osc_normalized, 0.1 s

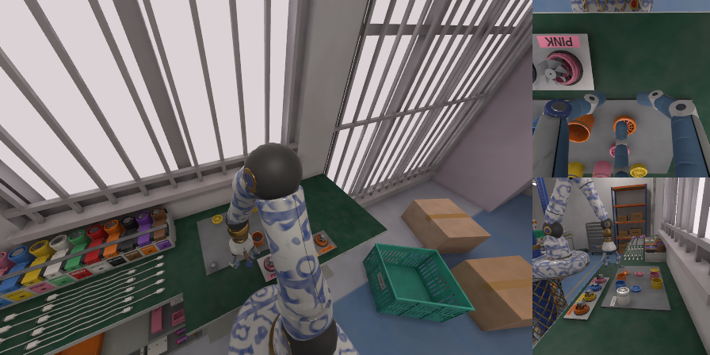R 380 52 836, 0 0 -100, 50 86 0, 49, tips 0 -33 146, 28 17 146, -28 17 146. Base. Camera 17 115 1549, 70 -32 -63, -42 -91 0

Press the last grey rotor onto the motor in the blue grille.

[0.056, 0.136, -0.021, 0.000, 0.000, 0.000, 0.30, 0.000, 0.000, 0.000, 0.000, 0.000, 0.000, -0.006, 0.000, 0.003, 0.000, 0.000, 0.000]
